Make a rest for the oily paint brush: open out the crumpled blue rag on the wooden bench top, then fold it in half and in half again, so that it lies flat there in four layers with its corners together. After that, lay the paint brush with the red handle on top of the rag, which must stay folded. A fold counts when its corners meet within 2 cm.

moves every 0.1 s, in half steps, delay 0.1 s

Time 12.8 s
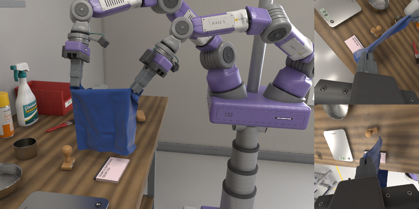C520 R436561459495594466509535593002e506494510 L482561453440576475447486584002e591510478

hold
hold
Le501508490
hold
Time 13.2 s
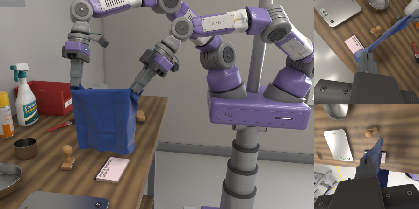C520 R436561459495594466509535593002e506494510 L482561453440576475447486584002e591511477

Le501512487
R502502499 L503500501
R512506500499498498500 L513506499502500499500
R525512498496494498500 L524512497501500497500
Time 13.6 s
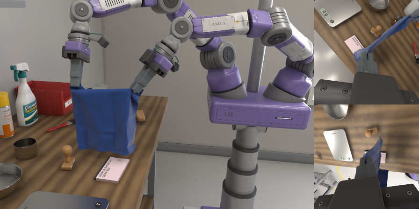C520 R436561459495594466509535593002e506493510 L483561453440577475447486584002e593512475

R532522498494490499500 L532522498500500496500
R532530501494488499500 L533530503501500494500
R516536511493488497500 L516536511501500494500
R497540521493488497500 L499540520501500494500
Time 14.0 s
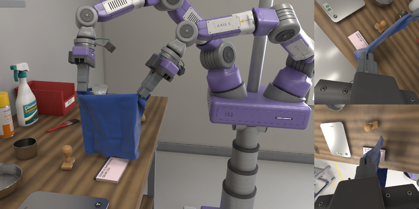C520 R443566459499592462502538592002e507491513 L489566453443579476447487584002e596509473

R482542531493488497500 L483542532500500493500
R474538538492486498500 L474538538500498493500
R473534543492486498500 L470534543501498494500
R473532546492486498500 L473532546501500494500
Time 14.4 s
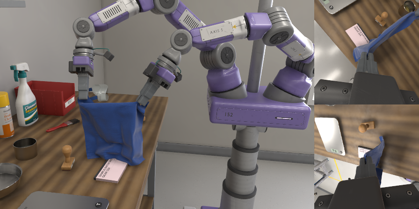C520 R439575466505590457494543590002e501497516 L485575460447581476446489583002e589514478

R479534549492486498500 L479534549501500494500
R487538554492486498500 L487538554500498493500
R495542558491484497500 L495544558500498493500
R501548561491482497500 L501546564500500493500
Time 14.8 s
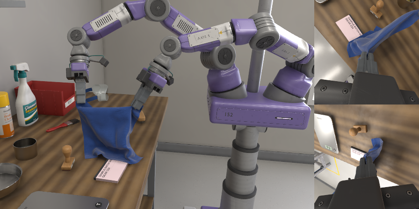C520 R435583477511587452485549586002e495503521 L482583471451584476445492583002e583517485

R503550564491482497500 L503550564500500493500e482512524
R506548565491482497500 L505548563500500493500
R506548565492482498500 L506548565502500492500
R508548564492482498500 L506548565502498492500
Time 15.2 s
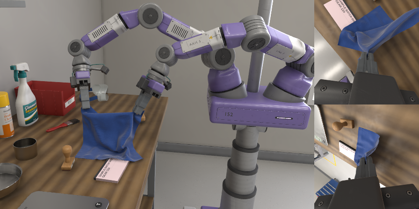C520 R436593491520583448475555580002e490511528 L483593485456586476444494583002e579520491

R509546563491484497500 L508546564500498493500
R509546563491484497500 L509546563500500493500
R511544562491484497500 L511544562503500493500
R511544562492484498500 L511544562503500493500
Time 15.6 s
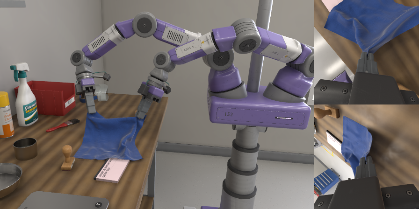C520 R438604505528579446467561572002e486520536 L485604499461589476443497582002e575523498

R512542559492484498500 L510542560500500493500
R510540556492484498500 L510540556500498493500e484526531
R508532545493488497500 L508532545501498494500e489528516
R506524532496492498500 L506522532e494520506
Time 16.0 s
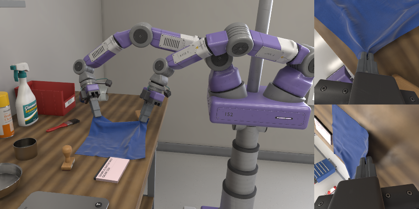C520 R441612518535575444460566564002e484531542 L487613511466591476442500582002e572528505

R504512514 L504510514e497510499
R502502503500498500500
L500500500
hold
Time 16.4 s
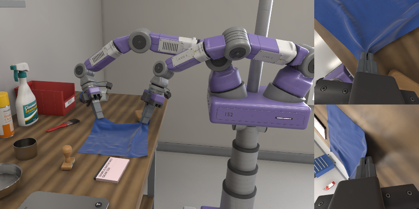C520 R442614520538574445459567562002e484533543 L488615514466591477442500582002e572530505

hold
hold
R500500500
Le500506493
Le500514486
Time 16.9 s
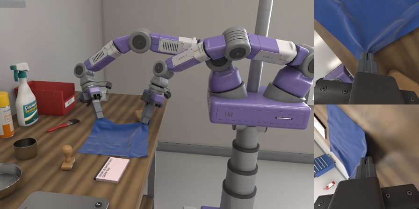C520 R442614520538574445459567562002e484533543 L488615514466591477443500582002e572530504

Le499518484
R500506504498498501500 L502510503
R501514509497496499500 L504522509e496520498
R500522512496496498500 L504532514e496528498
